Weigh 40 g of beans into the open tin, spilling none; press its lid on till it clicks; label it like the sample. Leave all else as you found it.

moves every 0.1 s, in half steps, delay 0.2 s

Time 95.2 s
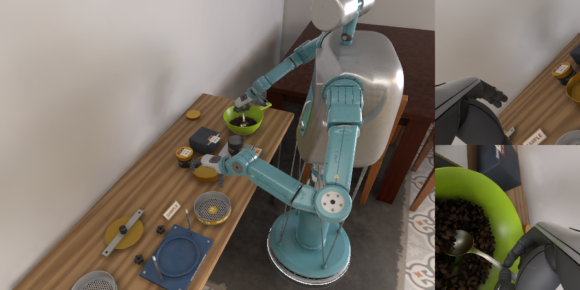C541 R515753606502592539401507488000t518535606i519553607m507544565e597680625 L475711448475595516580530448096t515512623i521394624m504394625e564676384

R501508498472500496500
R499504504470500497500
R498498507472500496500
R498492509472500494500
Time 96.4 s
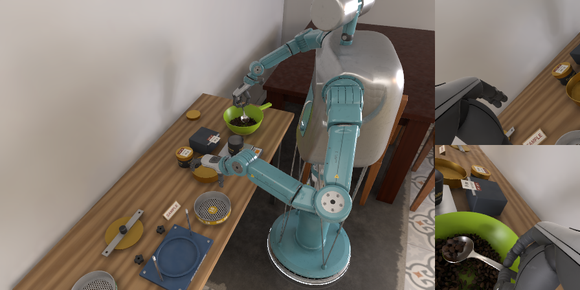C541 R515746609510597476401506484000t518535607i520553607m507544565e597667632 L475711449475595516580530448096t515512623i521394624m504394625e564676384

R496482517481500498500
hold
R501496504
hold
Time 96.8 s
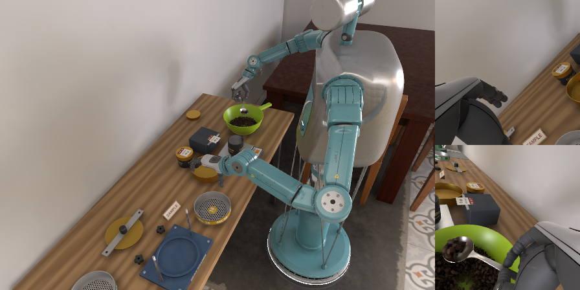C541 R514740613511591460402505483000t518535607i520553607m507544565e597668631 L475711449475595516580530448096t515512623i521394624m504394625e564676384

R500500500
hold
hold
hold
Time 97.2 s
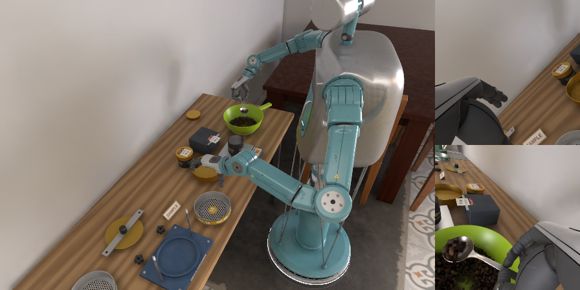C541 R514740613511591460402505483000t518535607i520553607m507544565e597668631 L475711449475595516580530448096t515512623i521394624m504394625e564676384

hold
hold
hold
R500504500503500495500
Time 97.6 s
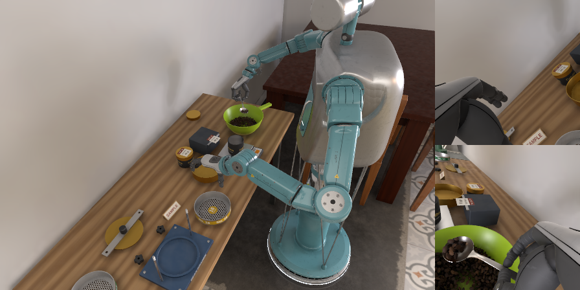C541 R514740613511591460402505483000t518535607i520553607m507544565e597668631 L475711449475595516580530448096t515512623i521394624m504394625e564676384

R500510498508500492500
R498516499514502488500
R498518499517502486500
R498520499521502485500
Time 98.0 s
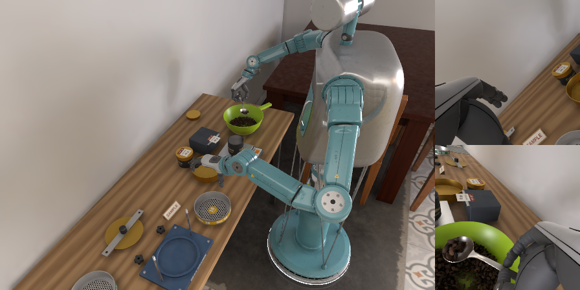C541 R514742613516592465402511484000t518535607i520553607m507544565e595667631 L475711449475595516580530448096t515512623i521394624m504394625e564676384

R498520499521502487500
R498520499519502493500
R498518499518500500500
R500516500517500504500e497494503
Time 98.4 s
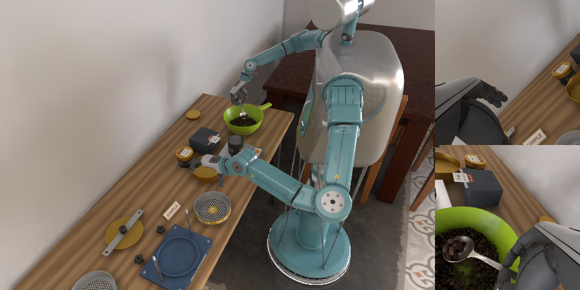C541 R514746614524594477403522488000t518535607i520553607m507544565e591667630 L475711448475595516580530448096t515512623i521394624m504394625e564676384

R500516500517500504500t501504498i500497500
R500516500517500504500
R500514498517500502500
R500510500513500501500
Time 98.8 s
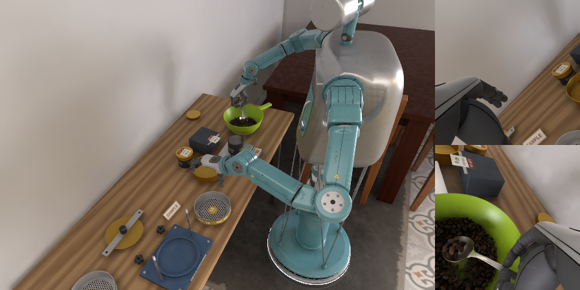C541 R514750614523597490403522491000t518535607i519553608m507544565e590666630 L475711449475595516580530448096t515512623i521394624m504394625e564676384

R500506500509500502500
R500504500
hold
hold
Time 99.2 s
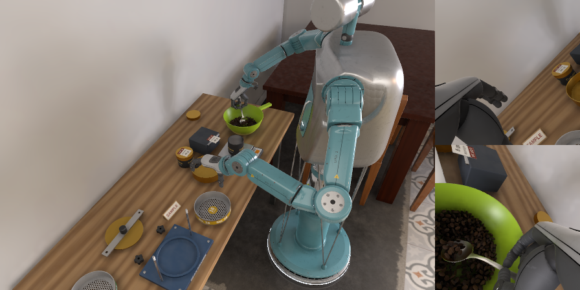C541 R513752614521598498403521493000t518535607i519553609m507544565e590667630 L475711449475595516580530448096t515512623i521394624m504394625e564676384

hold
hold
hold
hold
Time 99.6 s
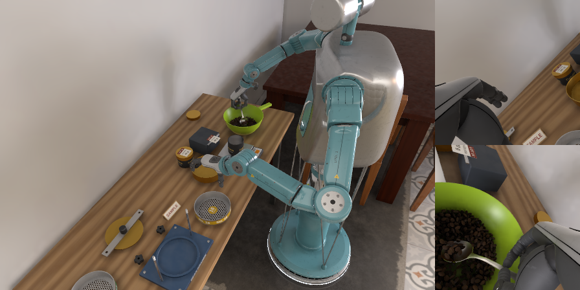C541 R513752614521598498403521493000t518535607i519553609m507544565e590667630 L475711449475595516580530448096t515512623i521394624m504394625e564676384

hold
Ri501497497m499499500
Rm499499501
hold
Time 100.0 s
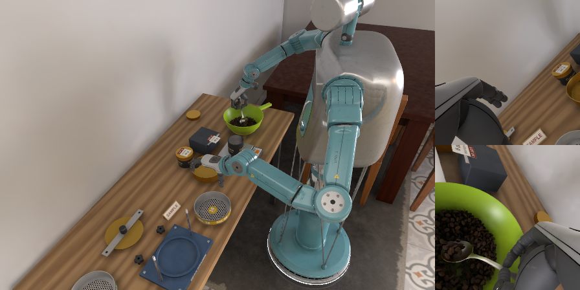C541 R513752614521598498403521493000t518535607i519553609m506544565e590667630 L475711449475595516580530448096t515512623i521394624m504394625e564676384

hold
Rm500499501
hold
hold
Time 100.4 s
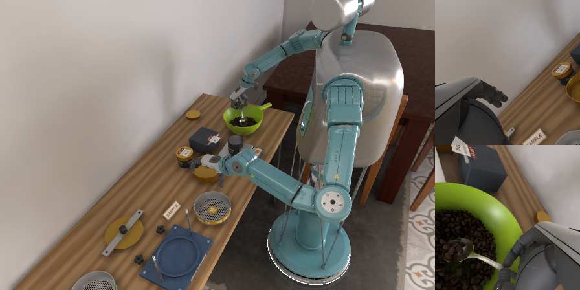C541 R513752614521598498403521493000t518535607i519554608m506542567e590667630 L475711449475595516580530448096t515512623i521394624m504394625e564676384

hold
hold
Rm500500502
hold
Rm500500502
Rm500500502
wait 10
Rm500500502
hold
Rm500500502
Rm500500502
Rm500500502
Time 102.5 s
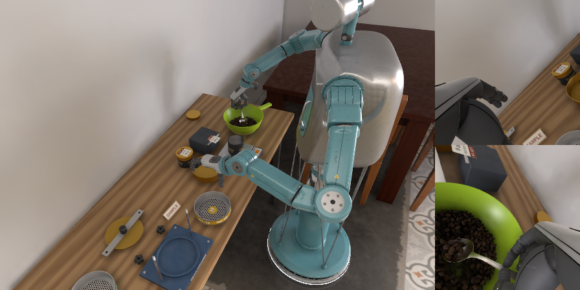C541 R513752614521598498403521493000t518535607i520554608m506542572e590667630 L475711449475595516580530448096t515512623i521394624m504394625e564676384

Rm500500502
Rm500500502
hold
hold
Rm500498500
hold
hold
Rm500498500
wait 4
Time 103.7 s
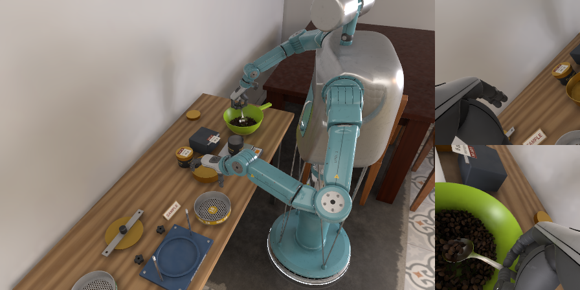C541 R513752614521598498403521493000t518535607i520554608m506537575e590667630 L475711449475595516580530448096t515512623i521394624m504394625e564676384

hold
Rm500499500
hold
hold
Rm500499501
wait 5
Rm500499501
hold
hold
Rm500500501
hold
Rm500500501
hold
hold
hold
Rm500500502
hold
hold
hold
Rm500499501
hold
hold
hold
hold
Rm500500502
hold
hold
Rm500500502
hold
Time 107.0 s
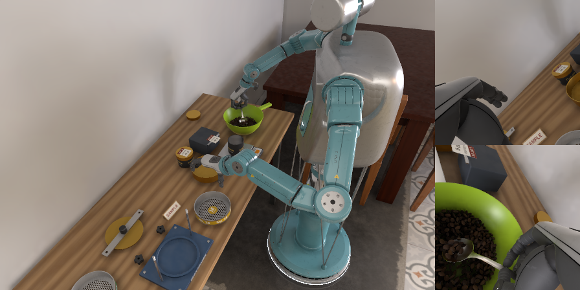C541 R513752614521598498403521493000t518535607i520554608m506535583e590667630 L475711449475595516580530448096t515512623i521394624m504394625e564676384

hold
hold
hold
hold
Rm500500502
hold
hold
Rm500500502
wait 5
Rm500501503
hold
hold
Rm500501502
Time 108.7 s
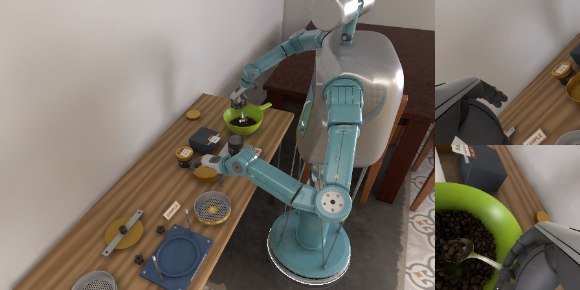C541 R513752614521598498403521493000t518535607i520554608m506535588e590667630 L475711449475595516580530448096t515512623i521394624m504394625e564676384

hold
hold
hold
hold
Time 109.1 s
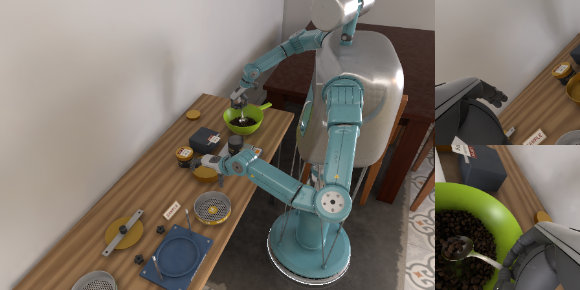C541 R513752614521598498403521493000t518535607i520553608m506536590e590667630 L475711449475595516580530448096t515512623i521394624m504394625e564676384

hold
hold
R513490503511510503500
R525480508524522506500
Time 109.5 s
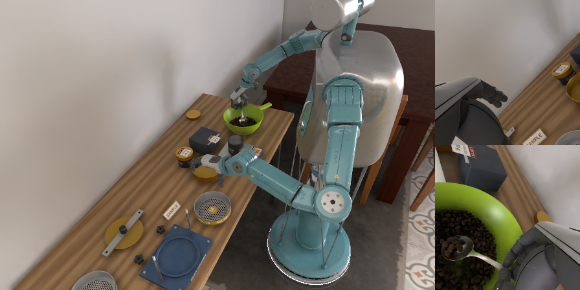C541 R513752614521598498403521493000t518535607i520553608m506536590e590667630 L475711449475595516580530448096t515512623i521394624m504394625e564676384

R535468508537534508500
R534460506545542508500
R526462504543540506500
R516476498536530504500
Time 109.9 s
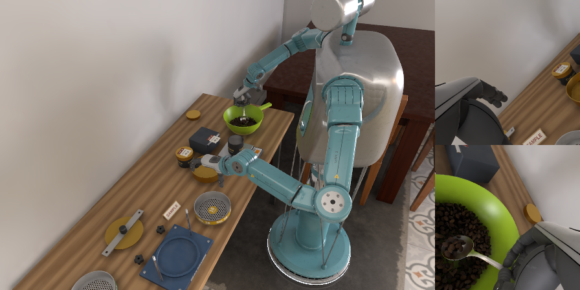C541 R519747616519597514402517515000t518535607i520553608m506536590e595666632 L475711449475595516580530448096t515512623i521394624m504394625e564676384

R507506496523516501500
R500532492510506498500
R498538490
R497532486
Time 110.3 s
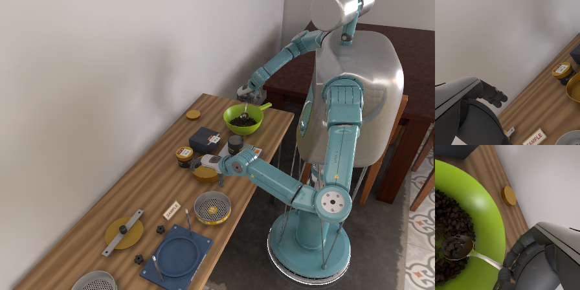C541 R522745616521593532407509535000t518535607i520553608m506536590e592671629 L475711448475595516580530448096t515512623i521394624m504394625e564676384

R492524477496500501500
R490518465493500504500
R489510464489500505500
R489506464486500503500
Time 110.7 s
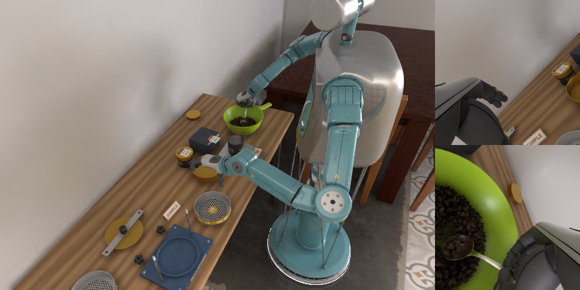C541 R521751612521593530407509536000t518535607i520553608m506536590e590675626 L475711449475595516580530448096t515512623i521394624m504394625e564676384

R491504469486500503500
R494506477483500506500e501496504
R497506488477498508500
R500506498475500508500
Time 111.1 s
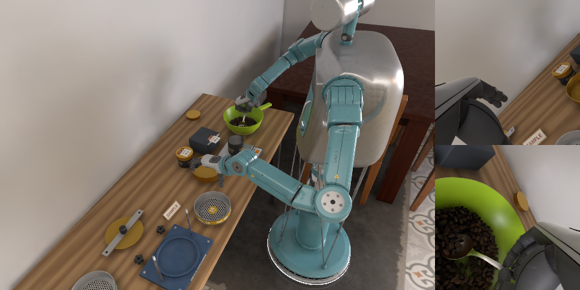C541 R518753605518596521407510535000t518535607i520553607m506536590e589676625 L475711449475595516580530448096t515512623i521394624m504394625e564677384

R501504504473500509500
R501498506473500509500
R504492507471500507500
R502486510469500508500
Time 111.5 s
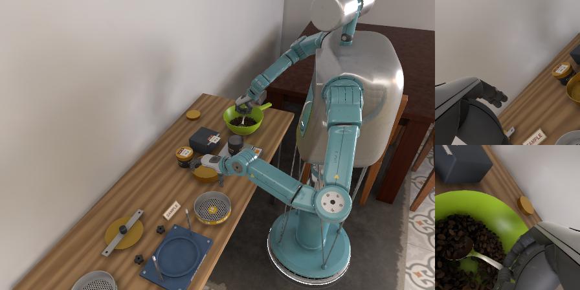C541 R518754604512599503406510532000t518535607i520553608m506536590e594673628 L475711449475595516580530448096t515512623i521394624m504394625e564677384

R503480514467500510500
R506474515465500510500
R507470519465500510500
R508466523465500510500
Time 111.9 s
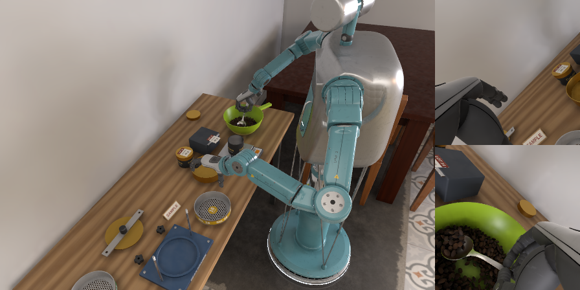C541 R519751605505598480405511530000t518535607i520553607m506536590e601667633 L475711449475595516580530448096t515512623i521394624m504394625e564677384

R509468527467500510500
R509470527471500509500
R506476525477502508500
R505482521483502504500
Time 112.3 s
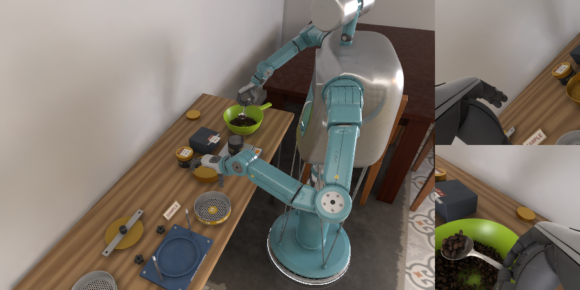C541 R520744609498590457404510527000t518535607i520553607m506536590e605659636 L475711449475595516580530448096t515512623i521394624m504394625e564677384

R503490514488500503500
hold
hold
hold
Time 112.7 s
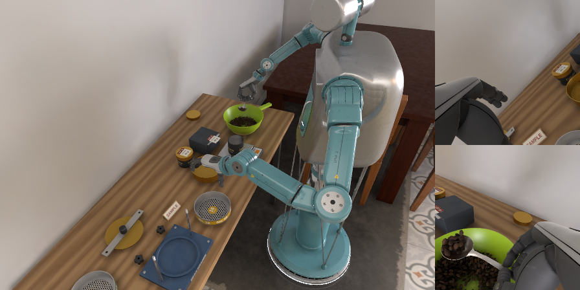C541 R521740613494585448404510527000t518535607i520553607m506536590e607658636 L475711449475595516580530448096t515512623i521394624m504394625e564677384

hold
hold
hold
hold
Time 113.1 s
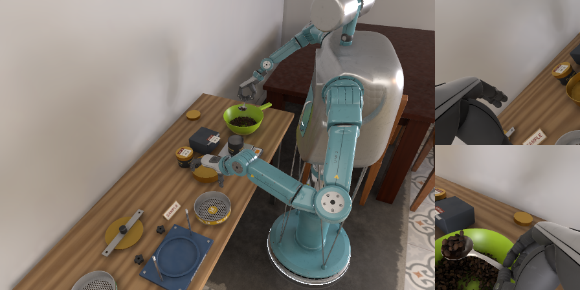C541 R521740613494585448404510527000t518535607i520553607m506536590e607658636 L475711448475595516580530448096t515512623i521394624m504394625e564677384

Re507510496
Re515520494
Re515526492
Re517524492
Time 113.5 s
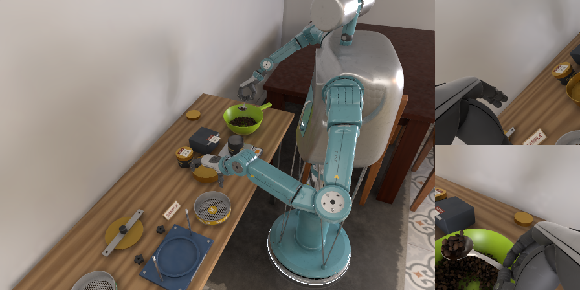C541 R521740613494585448404510526000t518535607i520553607m506536590e609660635 L475711449475595516580530448096t515512623i521394624m504394625e564676384

R500498500e514526490
Re516526490
Re515532486
Re517536484
